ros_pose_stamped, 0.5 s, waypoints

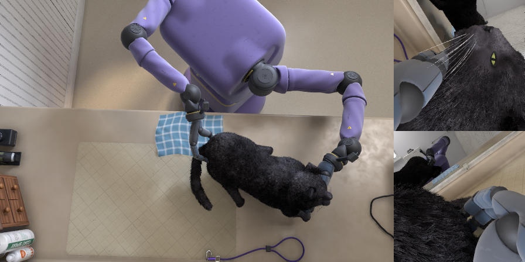R 481 330 142, -16 93 -34, 99 13 -9, 54, tips -12 8 99, 26 77 106, 7 77 106. L 362 601 213, 78 -59 22, -63 -68 39, 25, tips 51 -88 64, 26 -128 86, 7 -128 86. Camera 640 425 1199, -15 -17 -97, -73 68 0
right_pose: {position: {x: 0.4813, y: 0.3300, z: 0.1417}, orientation: {x: -0.558, y: -0.598, z: -0.351, w: 0.457}}
right_gripper: {position: 0.0541}
right_thumb: {thumb_x: -0.0124, thumb_y: 0.0076, thumb_z: 0.0989}
right_index: {index_x: 0.0263, index_y: 0.0774, index_z: 0.1062}
right_middle: {middle_x: 0.0072, middle_y: 0.0773, middle_z: 0.1062}
left_pose: {position: {x: 0.3615, y: 0.6011, z: 0.2134}, orientation: {x: 0.619, y: -0.075, z: 0.674, w: 0.396}}
left_gripper: {position: 0.0247}
left_thumb: {thumb_x: 0.0509, thumb_y: -0.0881, thumb_z: 0.0639}
left_index: {index_x: 0.0263, index_y: -0.1284, index_z: 0.0857}
left_middle: {middle_x: 0.0072, middle_y: -0.1284, middle_z: 0.0857}

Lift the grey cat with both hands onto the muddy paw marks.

right_pose: {position: {x: 0.4671, y: 0.3412, z: 0.1092}, orientation: {x: -0.544, y: -0.601, z: -0.355, w: 0.466}}
right_gripper: {position: 0.0394}
right_thumb: {thumb_x: 0.0149, thumb_y: 0.0260, thumb_z: 0.1040}
right_index: {index_x: 0.0263, index_y: 0.0597, index_z: 0.1044}
right_middle: {middle_x: 0.0072, middle_y: 0.0666, middle_z: 0.1053}
left_pose: {position: {x: 0.3628, y: 0.5867, z: 0.1763}, orientation: {x: 0.625, y: -0.104, z: 0.665, w: 0.395}}
left_gripper: {position: 0.0321}
left_thumb: {thumb_x: 0.0672, thumb_y: -0.0761, thumb_z: 0.0670}
left_index: {index_x: 0.0263, index_y: -0.1294, index_z: 0.0857}
left_middle: {middle_x: 0.0072, middle_y: -0.1186, middle_z: 0.0961}
